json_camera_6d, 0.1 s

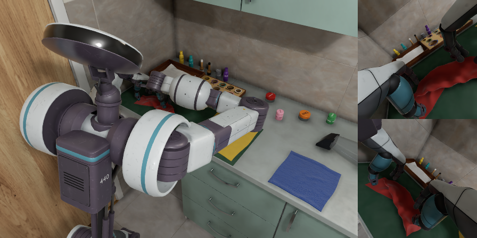R -72 -86 1510, 4 73 68, 34 -65 68, 16, tips 21 40 153, 30 76 155, 6 77 155. L -202 -144 1618, 3 73 68, -63 54 -56, 62, tips 21 -17 154, 30 -99 155, 5 -99 154. Base. Camera 1004, -5 -75 -66
{"right": {"position": [-0.072, -0.086, 1.510], "rotation": [-0.940, -0.203, 0.272, 0.337, -0.654, 0.677], "gripper": 0.016, "thumb": [0.021, 0.040, 0.153], "index": [0.030, 0.076, 0.155], "middle": [0.006, 0.077, 0.155]}, "left": {"position": [-0.202, -0.144, 1.618], "rotation": [0.773, 0.415, -0.480, -0.634, 0.537, -0.556], "gripper": 0.062, "thumb": [0.021, -0.017, 0.154], "index": [0.030, -0.099, 0.155], "middle": [0.005, -0.099, 0.154]}, "base": [0.000, 0.000, 0.000]}

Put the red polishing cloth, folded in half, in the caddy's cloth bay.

{"right": {"position": [-0.075, -0.081, 1.511], "rotation": [-0.946, -0.192, 0.260, 0.321, -0.658, 0.682], "gripper": 0.021, "thumb": [0.021, 0.036, 0.153], "index": [0.029, 0.080, 0.155], "middle": [0.006, 0.081, 0.155]}, "left": {"position": [-0.202, -0.143, 1.617], "rotation": [0.761, 0.423, -0.491, -0.648, 0.512, -0.564], "gripper": 0.062, "thumb": [0.022, -0.017, 0.154], "index": [0.030, -0.099, 0.154], "middle": [0.006, -0.099, 0.154]}, "base": [0.000, 0.000, 0.000]}
